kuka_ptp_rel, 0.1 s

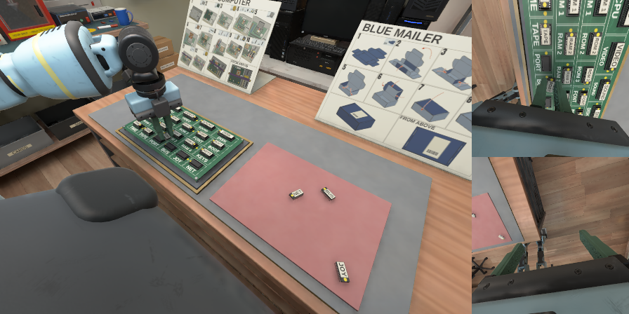R joints 151 57 -87 103 -65 114 -128, 436 -317 283, 0 0 -100, 0 -100 0, 110. L joints 116 88 -81 117 92 -95 106, 394 463 68, 0 0 -100, 97 -22 0, 15. Torso joints 375. Base. Head 39 46. Camera 188 51 417, 53 44 -73, 63 -77 0

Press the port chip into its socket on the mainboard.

R: PTP_REL {A1 0.81, A2 -0.32, A3 0.39, A4 -0.57, A5 0.38, A6 0.70, A7 0.07}
L: PTP_REL {A1 0.45, A2 0.83, A3 0.48, A4 -0.68, A5 0.49, A6 -0.60, A7 1.46}
L: GRIP(8.2)
SET_torso({t1 -5.7})
